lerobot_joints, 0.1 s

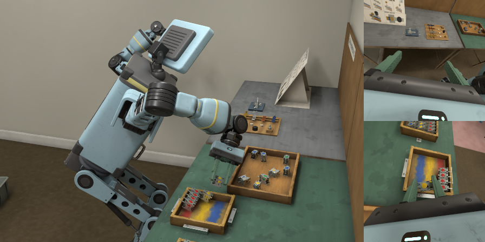R joints 9 129 12 114 -90 101 119, 397 -537 96, -29 -68 -67, -93 5 36, 35. L joints 123 132 -47 111 -36 83 -34, 253 513 302, 72 -41 -56, -50 -86 -1, 110. Torso joints 281. Base. Camera 307 -1694 791, -3 92 -38, 100 3 -1
{"right_j1.pos": 8.6, "right_j2.pos": 128.7, "right_j3.pos": 12.0, "right_j4.pos": 113.6, "right_j5.pos": -90.2, "right_j6.pos": 100.8, "right_j7.pos": 118.6, "right_grip.pos": 32, "left_j1.pos": 123.2, "left_j2.pos": 131.6, "left_j3.pos": -47.0, "left_j4.pos": 111.0, "left_j5.pos": -36.1, "left_j6.pos": 82.6, "left_j7.pos": -34.1, "left_grip.pos": 100, "t1.pos": 280.5, "forward.pos": 0.0, "left.pos": 0.0, "turn_left.pos": 0.0}

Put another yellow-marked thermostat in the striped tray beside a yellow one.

{"right_j1.pos": 8.4, "right_j2.pos": 129.8, "right_j3.pos": 6.0, "right_j4.pos": 107.2, "right_j5.pos": -84.6, "right_j6.pos": 100.7, "right_j7.pos": 119.0, "right_grip.pos": 23, "left_j1.pos": 123.2, "left_j2.pos": 131.6, "left_j3.pos": -47.0, "left_j4.pos": 111.1, "left_j5.pos": -36.1, "left_j6.pos": 82.6, "left_j7.pos": -34.1, "left_grip.pos": 100, "t1.pos": 280.7, "forward.pos": -0.1, "left.pos": 0.0, "turn_left.pos": 0.0}
